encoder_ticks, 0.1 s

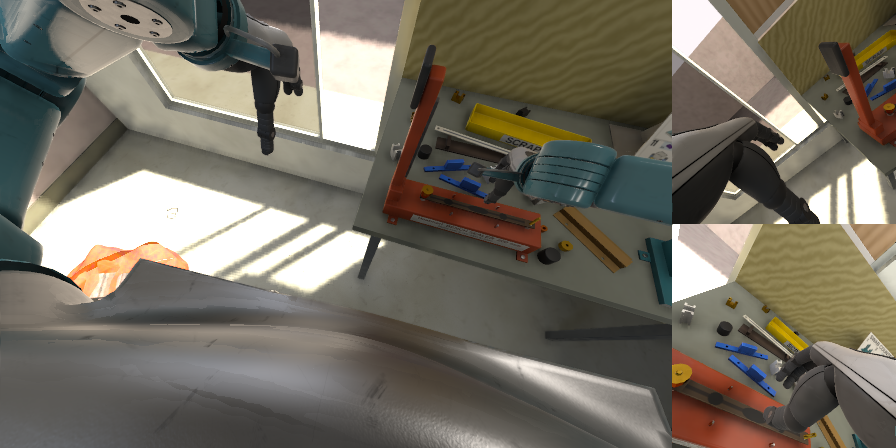R joints 87 52 -103 124 33 -82 101, 477 -232 926, 5 -2 -100, 94 -32 6, 38, tips 15 21 124, 23 73 125, 6 73 125. L joints 81 42 -54 142 63 -115 81, 387 158 1107, 0 0 -100, -100 0 0, 96, tips 15 12 123, 21 -106 124, 4 -106 125. Torso joints 327. Base. Camera 121 14 1361, 42 10 -90, 24 -97 0
3041,2639,877,3457,2427,1114,3197,38,15,21,124,23,73,125,6,73,125,2968,2521,1439,3661,2761,735,2974,96,15,12,123,21,-106,124,4,-106,125,327,0,0,2048

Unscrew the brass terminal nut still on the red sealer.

3029,2502,884,3420,2440,1014,3294,38,15,20,124,23,73,125,6,73,125,2968,2522,1440,3661,2761,736,2973,96,15,12,123,21,-106,124,4,-106,125,327,0,0,2048
